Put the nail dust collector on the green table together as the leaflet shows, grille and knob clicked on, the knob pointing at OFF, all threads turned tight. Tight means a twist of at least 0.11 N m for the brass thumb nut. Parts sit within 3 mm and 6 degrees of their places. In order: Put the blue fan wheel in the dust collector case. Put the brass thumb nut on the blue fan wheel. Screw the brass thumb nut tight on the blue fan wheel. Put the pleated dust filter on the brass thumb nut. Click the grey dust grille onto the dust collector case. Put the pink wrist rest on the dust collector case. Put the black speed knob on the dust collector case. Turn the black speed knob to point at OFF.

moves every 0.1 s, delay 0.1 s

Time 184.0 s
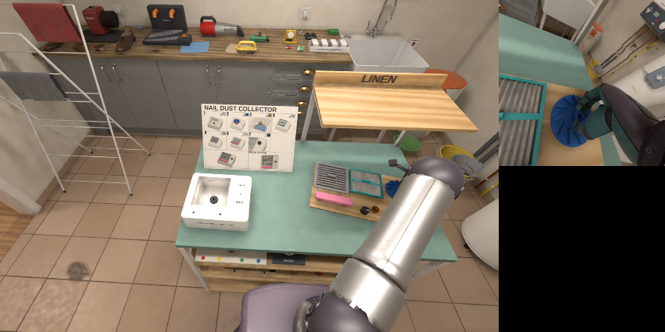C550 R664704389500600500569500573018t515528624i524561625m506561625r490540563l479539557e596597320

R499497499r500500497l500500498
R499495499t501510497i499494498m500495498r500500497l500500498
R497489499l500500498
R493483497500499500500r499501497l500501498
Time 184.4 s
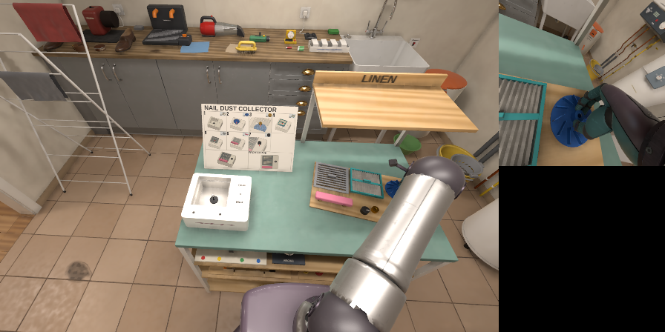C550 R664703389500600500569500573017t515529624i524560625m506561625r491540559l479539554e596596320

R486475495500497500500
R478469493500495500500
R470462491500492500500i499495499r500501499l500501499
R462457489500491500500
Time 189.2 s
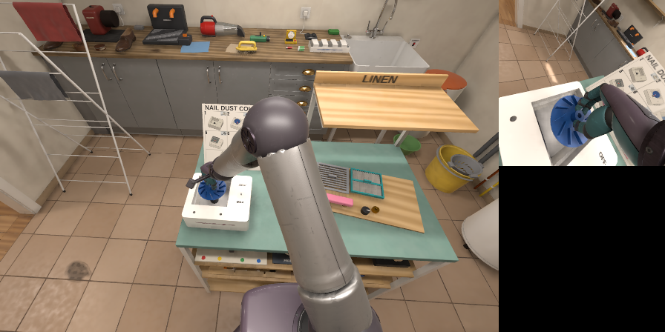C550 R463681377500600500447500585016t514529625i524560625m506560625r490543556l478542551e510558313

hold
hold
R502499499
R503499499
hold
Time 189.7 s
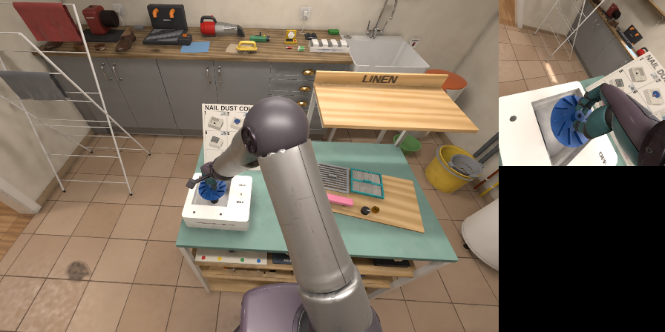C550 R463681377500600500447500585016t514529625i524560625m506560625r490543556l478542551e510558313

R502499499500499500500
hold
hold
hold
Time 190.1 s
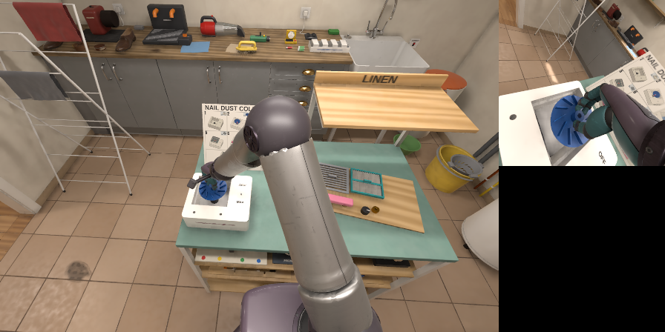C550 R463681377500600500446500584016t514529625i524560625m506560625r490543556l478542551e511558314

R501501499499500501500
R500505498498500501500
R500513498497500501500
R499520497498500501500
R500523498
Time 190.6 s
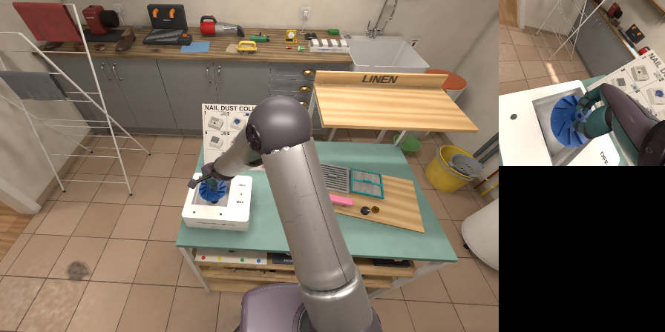C550 R463684377499600498446501584016t514529625i524560625m506560625r490543556l478542551e512560317

R500522499
R501518499
R500514498t501511497i499495498m500496499
R501509499
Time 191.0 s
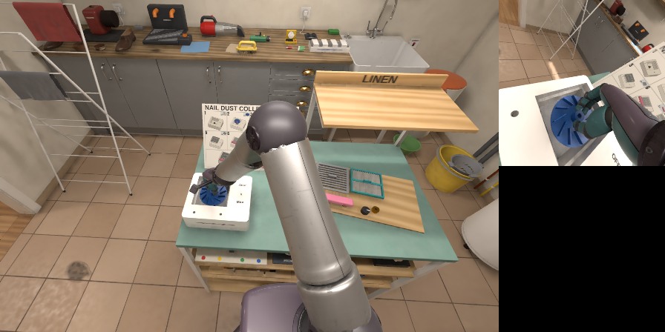C550 R463692377499600497446501584016t514529625i524560625m506560625r490543556l478542551e512565321

R501506499e503507507
Re504504505
hold
hold
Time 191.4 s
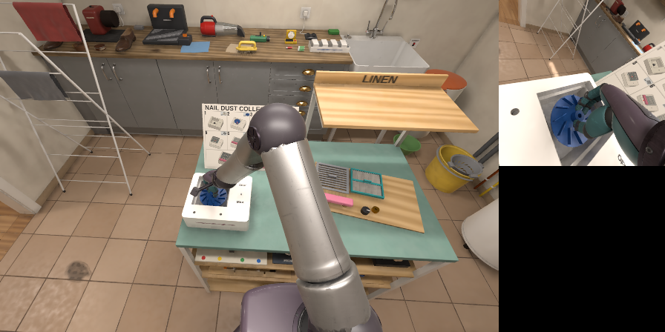C550 R463694377499600497446501584016t514529624i524561625m506561625r490543556l478542551e513567323

hold
hold
R501502499
R501505499
R501509499
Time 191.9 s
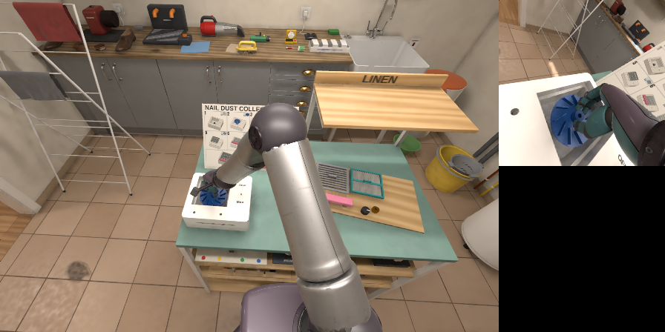C550 R463695377499600497446501584016t514529624i524561625m506561625r490543556l478542551e513567323

R501513499
R501514499
R501513499
R501509499
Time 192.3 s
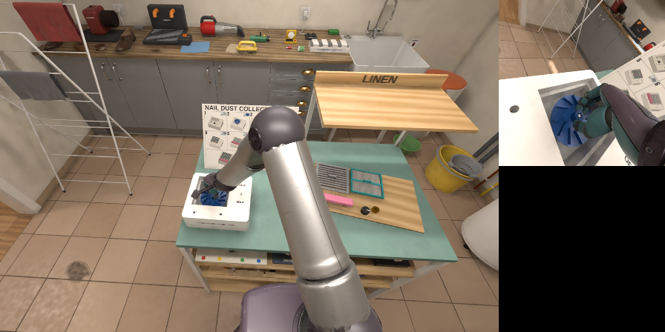C550 R463699377499600497446502584016t514529624i524561625m506561625r490543556l478542551e513571326

R501505499t501507498i499496499m500496498
Rt500503500i500499500m500499500
Rt500499500i500501500m500501500
Rt500497500i500503500m500504500
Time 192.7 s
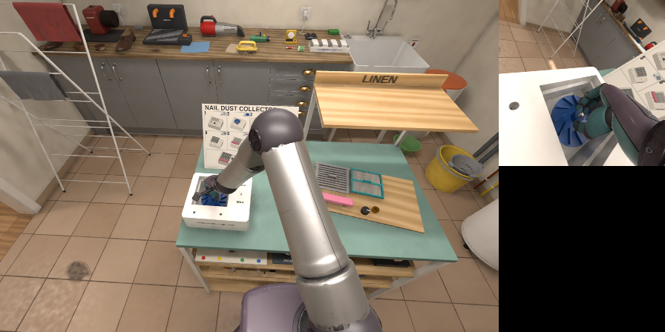C550 R463701377499600497446501584018t514528625i524561626m506561626r490543556l478542551e513572327

R501500499t500496500i500505500m500505500
hold
Rt500499500i500504500m500504500r500500503l501498502
Rt501501500r500499503l501498503
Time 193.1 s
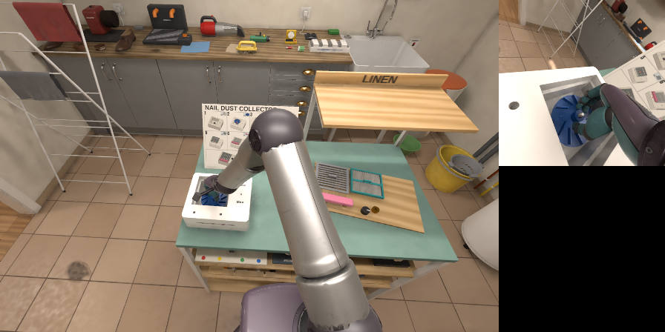C550 R463701377499600497446501584026t514525625i524566626m506566625r490543556l478542551e513572327

hold
R501498499t501496500i500505500m500506500r500500502l500499502
R501491499t500495500i500506500m500508500r500500502l500498503
R501482499i500506500m501508500l501498503
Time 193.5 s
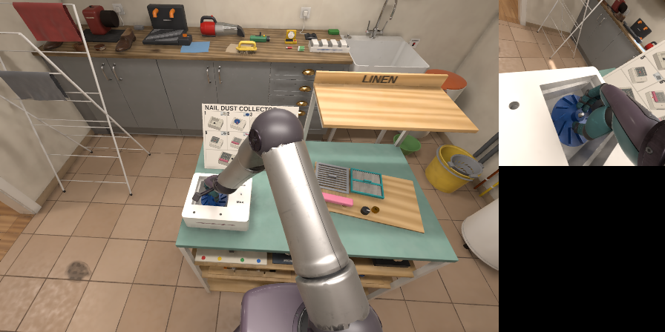C550 R463701377499600497446502584031t515523625i523569625m506569625r490542559l479539554e513572326

R502468499i500504500m501505500r500500502l500500502
R505456497501500501500i500501500m500499500l501500502
R515449495505501503500r500500502
R527448492509503506500l500500502
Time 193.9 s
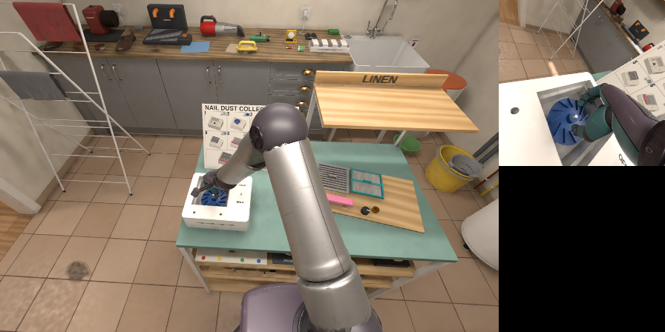C550 R465688376497600499446499584039t515521625i524574625m506574625r490542562l479538558e516562320

R541453488512505507500r499500502
R550459484514505508500l500501501
R557468481516506509500r500500502l500501501
R561478479516506509500r500499501
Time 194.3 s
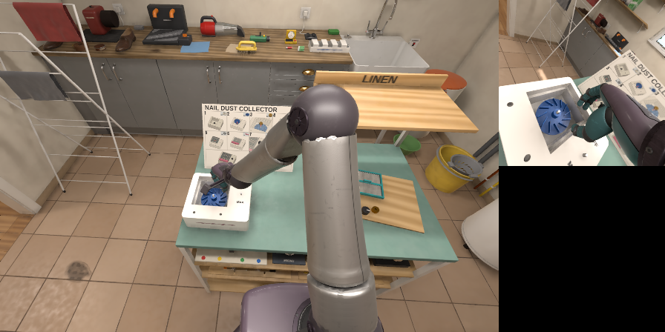C550 R477675373490599513451484586038t515520625i524574625m506574625r490542564l479539559e536552315

R564488478516506509500r500499501
R565496478516506508500
R566503479516507508500r500499501
R566508481515507507500
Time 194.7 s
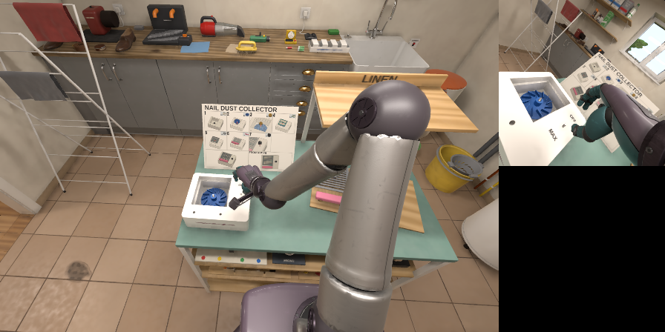C550 R498671367483593533460463584038t515520625i524574625m506574625r490541565l478539560e555553314

R566510482513507506500
R566511484510507504500
R567511487506508503500
R567511489503508501500
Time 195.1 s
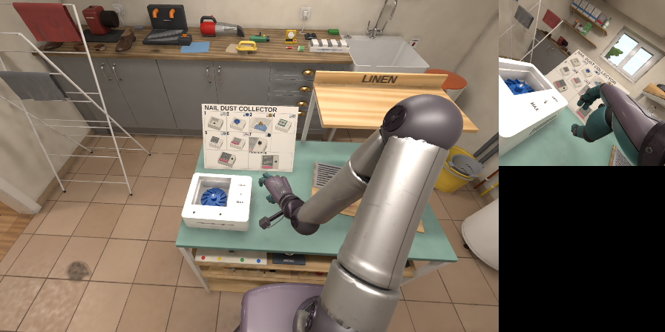C550 R520673362481586547470449581038t515520625i524574625m506574625r490540566l478539560e571561315

R568509492501508500500
R568507493500508500500
R568505495500508500500
R568504497500508500500
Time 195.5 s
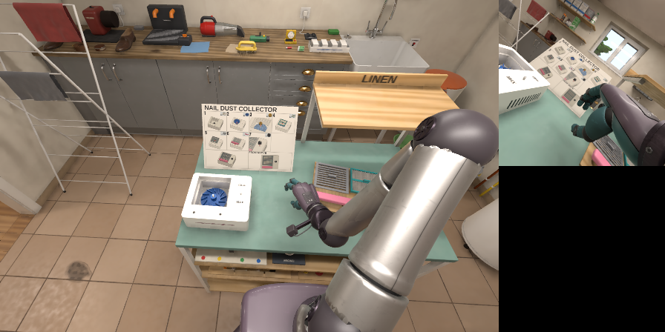C550 R544676360485585550478447582038t515520625i524574625m506574625r490540566l478539560e582562309

R567502499500508500500
R568501500499509499500
R568499502497509499500
R567499503494509499500
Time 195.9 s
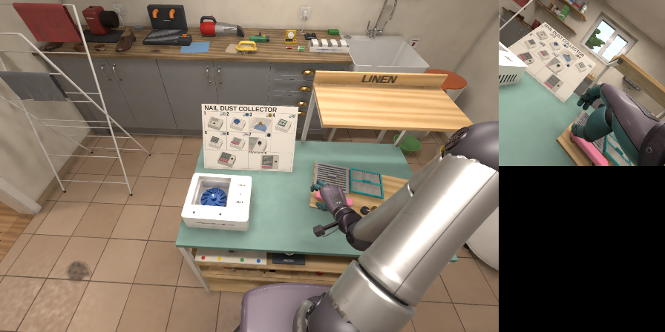C550 R567677360490585551486448584038t515520625i524574625m506574625r490540566l478539560e588561302

R567499505490509498500
R567501506487509498500
R566504507484510498500
R566508507483510499500
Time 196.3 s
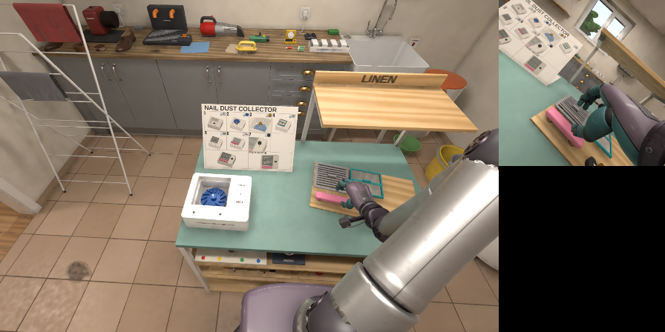C550 R593678362497592539495461592038t515520625i524574625m506574625r490540566l478539560e588557297

R565513508482510499500
R563520507482510499500
R559527507482510500500
R553533506483510500500
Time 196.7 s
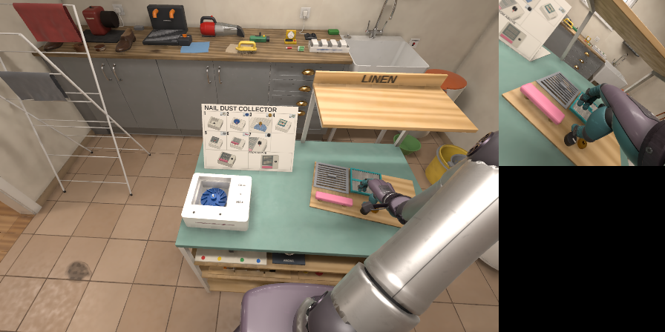C550 R612684364500598521505479598038t515520625i524574625m506574625r490540566l478539560e591561299

R544536504485509500500
R535535502487508500500
R522528501491506500500
R512520500494503500500e506517510
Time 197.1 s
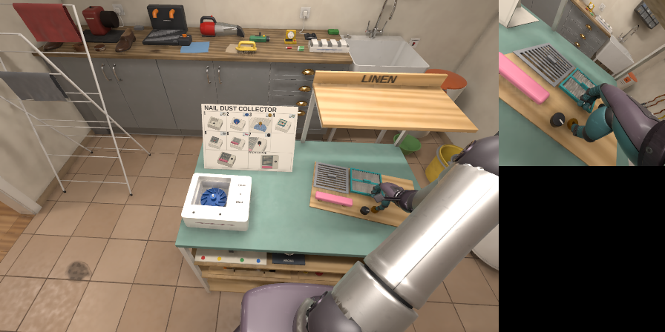C550 R627696365500600504515496599038t515520625i524574625m506574625r490540566l478539560e594570305

R505511500
hold
hold
hold
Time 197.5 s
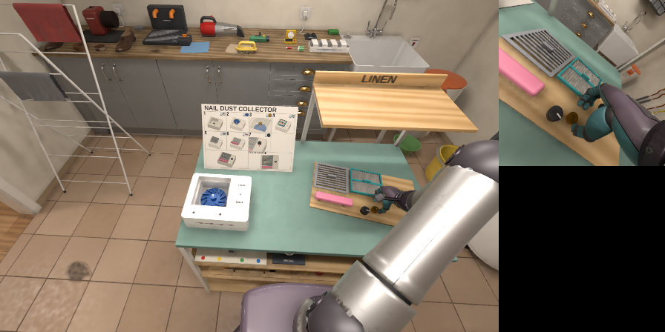C550 R629700365500600500516500599038t515520625i524574625m506574625r490540566l478539560e596573306

hold
hold
R498499499
R497499499
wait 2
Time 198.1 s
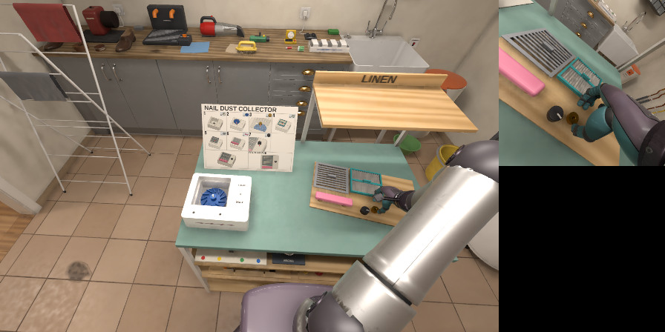C550 R629700365500600500517500599038t515520625i524574625m506574625r490540566l478539560e596573306

hold
R499502499
R499507499
R499512498
R499515498t500506500i500495500m500495500
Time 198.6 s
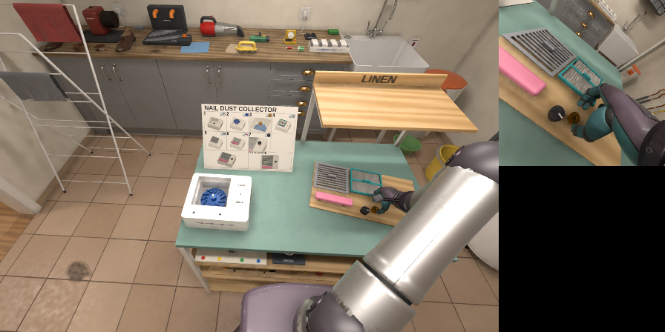C550 R629702365500600500516500599038t515520625i524574625m506574625r490540566l478539560e596574307

R499514498
R500510499t500506500i500495500m500495500
Rt500505500i500495500m500495500
Rt500505500i500495500m500495500
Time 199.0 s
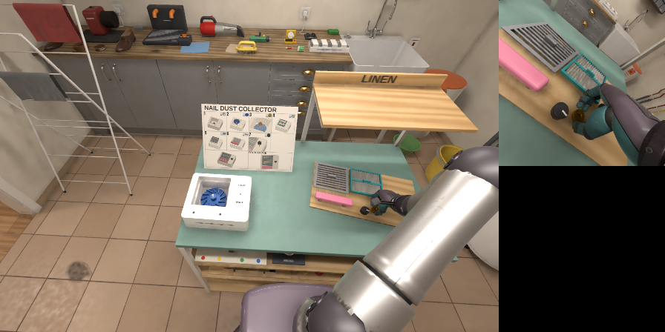C550 R629707365500600500516500599023t515528625i524566625m506566625r490540566l478539560e598577307

Rt500505500i500495500m500495500
Rt500501499i500499500m500499500
Rt501508498i500497499m500497499r500500499l501500499
Rt501515495i499494498m500494497r500500497l501500497
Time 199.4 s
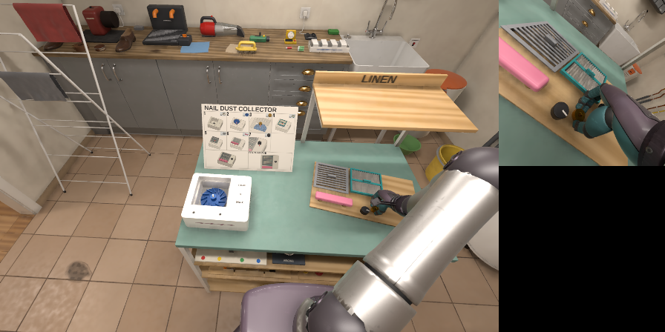C550 R629707365500600500516500599021t515529624i524565625m506565625r490540565l479539559e598577307

Rt502520494i499491497m500492496
Rt502518494r500500497l501500497
Rt502518494i498490497m500491497r500500497
Rl501500498
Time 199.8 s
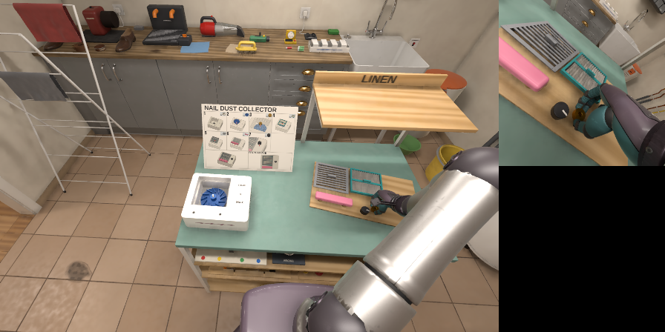C550 R629707365500600500516500599019t515531624i524564625m506564625r490540562l479539556e598577307

R499498499r500500497l500500498
R499495499
R501490499r500501497l500500498
R506485500500497500500
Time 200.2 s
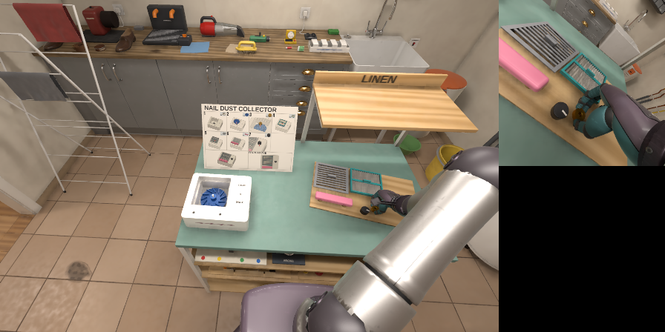C550 R629705365500600500516500599019t515531624i524564625m507564625r490540559l479539554e598577307

R512479501500494500500
R519473503500490500500r500501498l500501499
R516466505500487500500
R508461508500485500500
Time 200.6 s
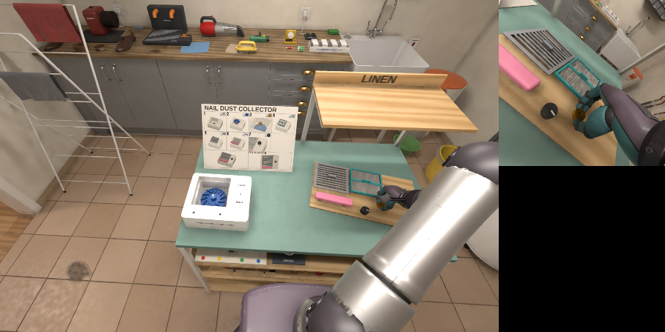C550 R635696367500600500504500600019t515531624i524564625m507564625r490541557l478540552e595574308

R490461512500482500500r499502499l500501499
R470463515500480500500
R453469515500479500500e477479502
R442474514500478500500e476479501
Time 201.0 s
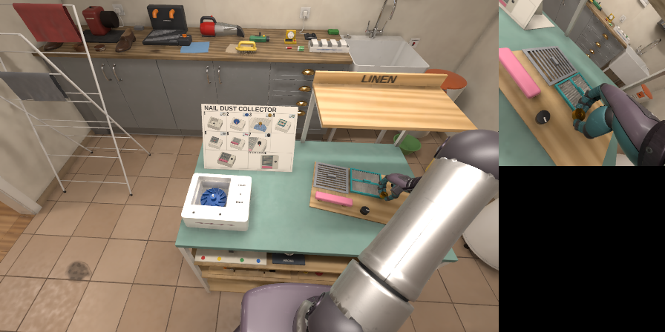C550 R625684372500600500481500598019t515531624i524564625m507564625r490543556l478541551e588567309

R436479513500477500500e476481501
R432483511500476501500e476483503
R431486510500477501500e476485504
R431487509500477500500e476487504
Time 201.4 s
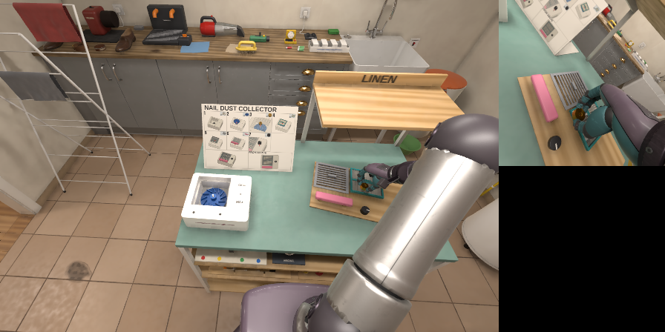C550 R605679375500600500458500591019t515531624i524564625m507564625r490543556l478541551e580561310

R431488508500477500500e476488504
R430489506500476500500e476490505
R430490505500476501500e476491506
R431491505500476500500e476493506
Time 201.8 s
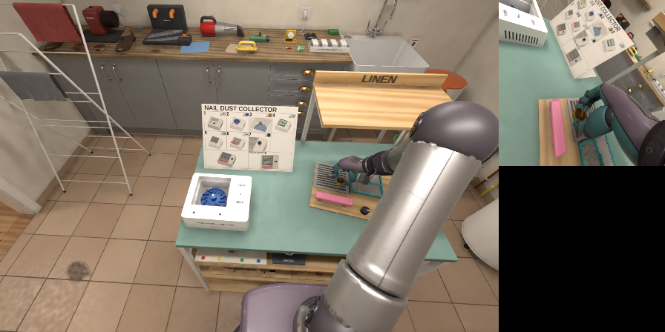C550 R578675378500600500432500573019t515531624i524564625m507564625r490543556l478541551e572557311

R430491504500477500500e476494506
R430492503499477500500e476495507
R430491502500477500500
R431492502500477501500
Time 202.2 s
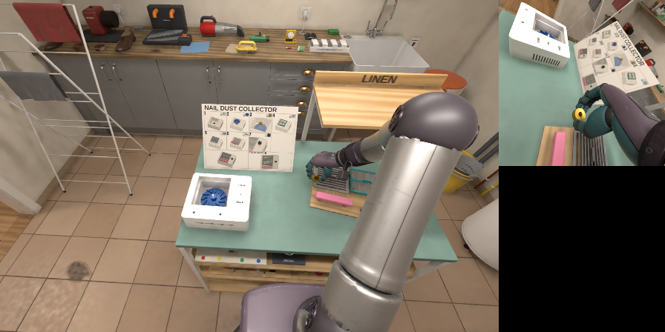C550 R558672380501600500416500555019t515531624i524564625m507564625r490543556l478541551e563555313

R430492501500476501500
R430493501500476500500
R430494500500476500500e474503510
R430494499500477500500e475505510
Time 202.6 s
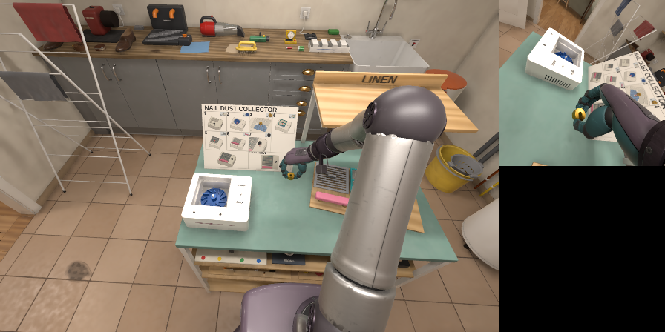C550 R531670380500600500403500526019t515531624i524564625m507564625r490543556l478541551e554554316

R431495498500477501500
R431495497500477501500
R431497497500477501500
R430498496500477500500e469513514
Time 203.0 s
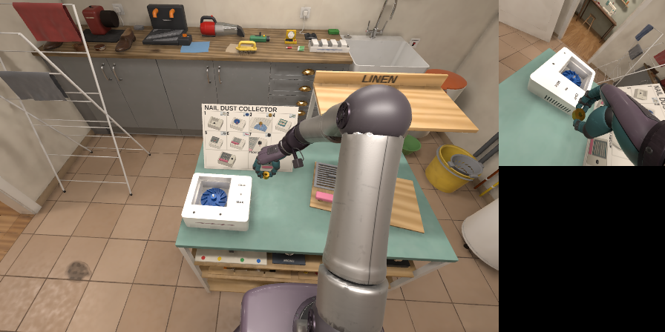C550 R510669380500600500400500502019t515531624i524564625m507564625r490543556l478541551e544557319

R430501495500477500500e469516515
R431503495500477500500e466519516
R433507494500477500500e457522515
R434512494500477501500e452527515
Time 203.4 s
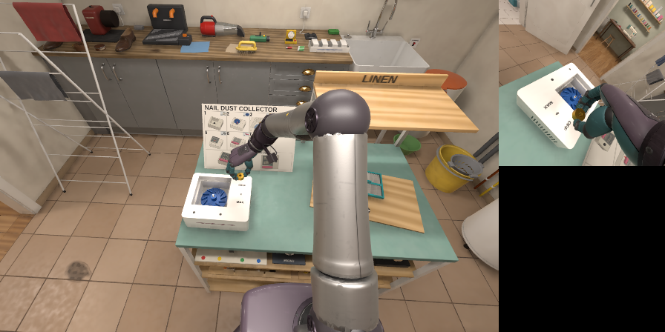C550 R483670379500600500404500471019t515531624i524564625m507564625r490543556l478541551e533563325

R440519493501478501500e450531513
R449525494501480501500e456534513
R461527495501483500500t502517495m499490496l500501500e464534512
R474527497500487500500e470532510
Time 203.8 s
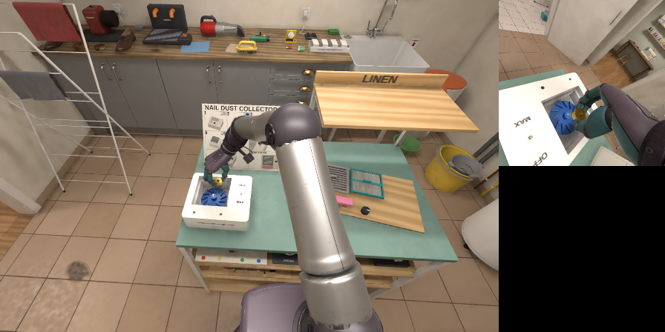C550 R466679377500600500414500450019t515530624i524564625m506564625r489543556l478542551e518573329

R485523498500491500500e477526507
R493517498
R498510499
R500504499501499500500
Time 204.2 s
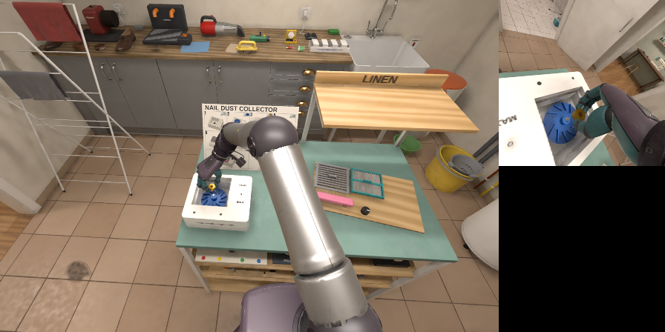C550 R463685377500600500417500445019t515530624i523564625m506564625r489543556l478542551e512580330

hold
hold
R501499499
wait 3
R502499499
R503499498
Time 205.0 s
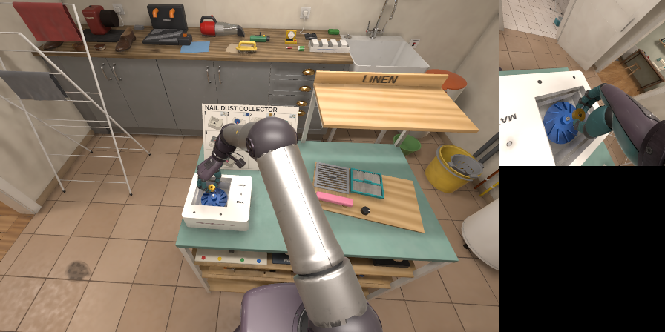C550 R463685377500600500417500444019t515530624i523564625m506564625r489543556l478542551e511580330

hold
hold
hold
R501504499
R500509499
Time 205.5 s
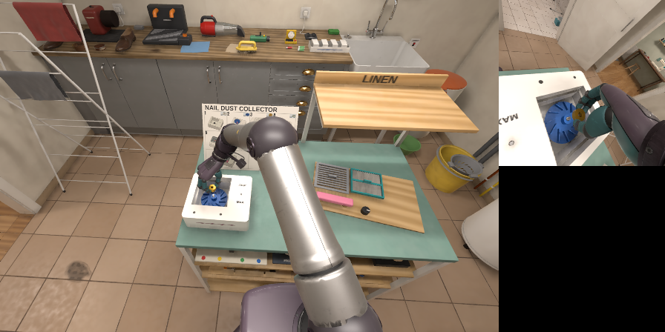C550 R464685377500600500417500444019t515530624i523564625m506564625r489543556l478542551e512580330

R500518498
R500523498
R500523498
R501519499
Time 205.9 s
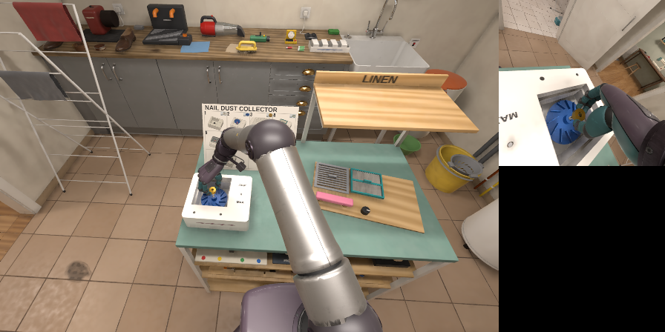C550 R463691376500600500417500444019t515530624i523564625m506564625r489543556l478542551e511584332

R501513499
R501508499
hold
hold
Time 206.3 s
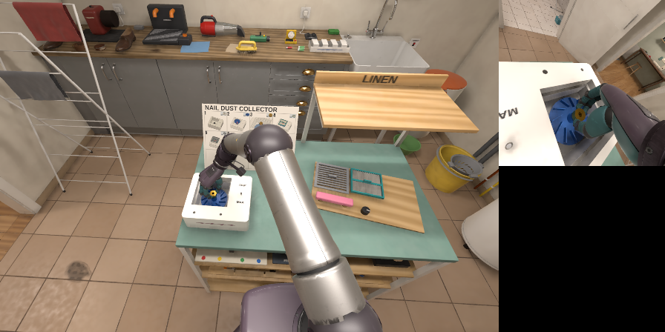C550 R463696376500600500417500444019t515530624i523564625m506564625r489543556l478542551e510587333

hold
hold
R501500499
hold
R501501499
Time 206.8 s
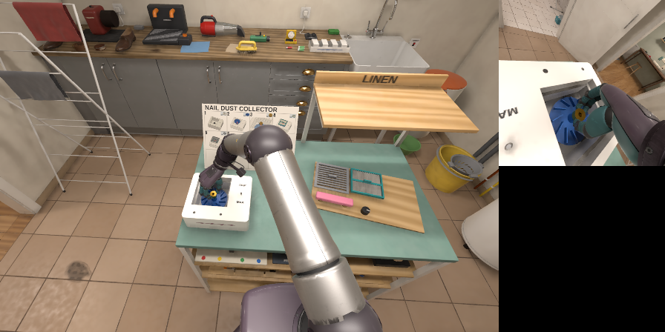C550 R463697376500600500417500444019t515530624i523564625m506564625r489543556l478542551e510587333

R501501499
hold
hold
R501500498500510500500
R501500498500522500500e509486498
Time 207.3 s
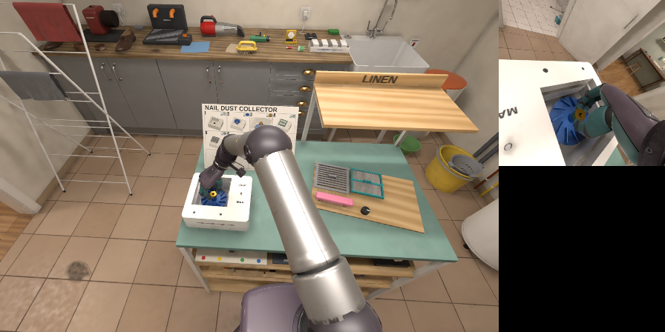C550 R463697376500600500416500446019t515530624i523564625m506564625r489543556l478542551e510587333

R501500499500537500500
R500500499500547500500
R500500499500554501500
R500500499500555501500
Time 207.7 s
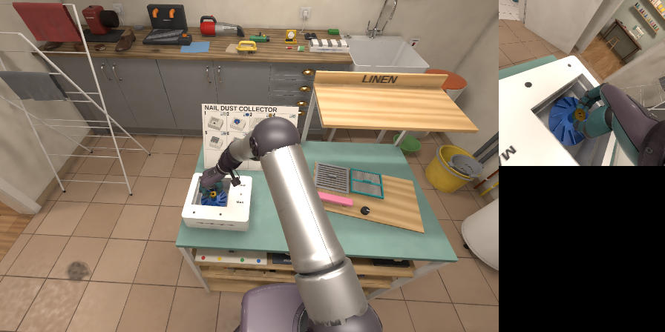C550 R463697377500600500400500493019t515529625i523563625m506562624r489543556l478542551e514578331

R501500499500549500500t501519494i499492498m500493497e515480493
R501500499500539499500t500514496i499494498m500495498
R502500499500525499500t500505499i500498499m500498499
R502500499500513500500t501499500i500501500m500501500
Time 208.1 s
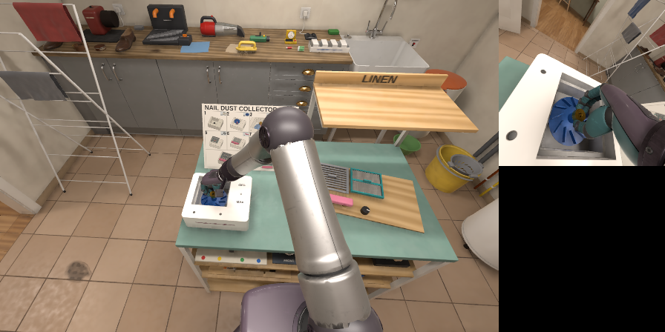C550 R463697377500600500409500541020t514529624i524563625m506563625r489543556l478542551e518572329

Rt501497500i500503500m500503500
Rt501495500i499505500m500504500
hold
Ri500502500m500501500
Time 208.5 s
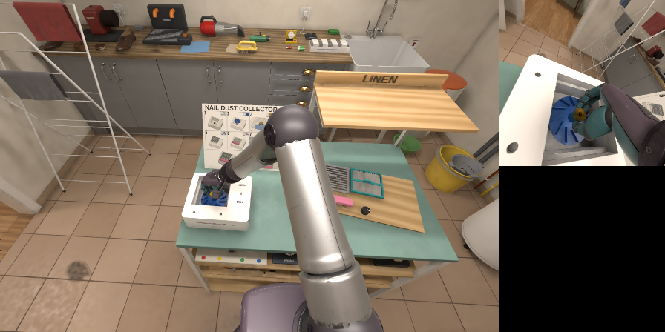C550 R463697376500600500411500545029t515524625i523568625m506568625r489543556l478542551e520572329

Rm500501500r500498504l501498503
Rr500499503l500499503
R500499499501494500500t500501500r500498506l500499504
R500499499501482500500m500501501r500500504
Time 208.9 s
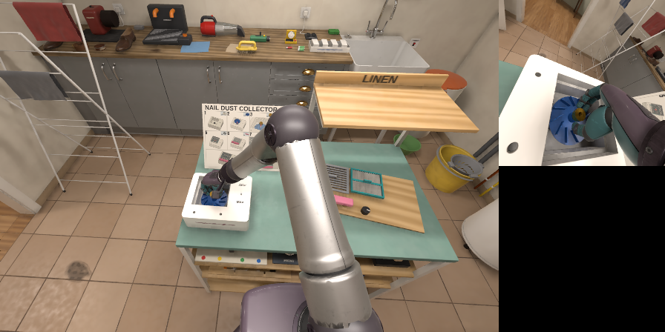C550 R463697376500600500409500542030t515524625i523569625m506568625r490541561l478541555e520572329

R499499499501465500500r500500504
R500499499500449500500r500500502l501498503
R502499499499439500500r500500502e485532513
R504500498499434499500r500500502l501499503
